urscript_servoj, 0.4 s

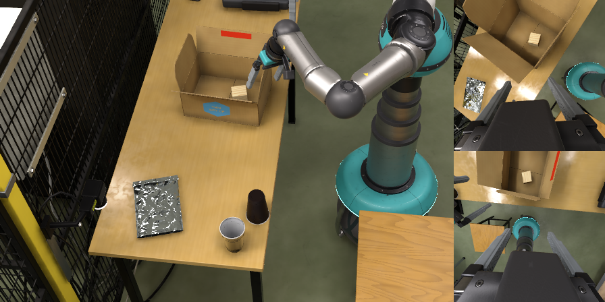R joints 113 22 -82 100 -65 102 -98, 338 -11 362, 0 0 -100, 0 -100 0, 80. L joints 106 61 -99 122 88 -73 6, 408 165 239, 31 -16 -94, -80 -58 -16, 80. Torso joints 225. Camera 194 1522 1603, 16 -62 -77, -98 -15 -8
servoj([1.9766, 0.3919, -1.4255, 1.7445, -1.1384, 1.7867, -1.7128]) # right
rq_move(0) # right
servoj([1.8496, 1.0703, -1.7313, 2.1291, 1.5315, -1.2720, 0.1046]) # left
rq_move(0) # left
set_torso([0.225])

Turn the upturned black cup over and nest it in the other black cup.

servoj([1.7610, 1.5421, -1.7484, 2.3436, 1.3482, -1.0943, 0.0832]) # left
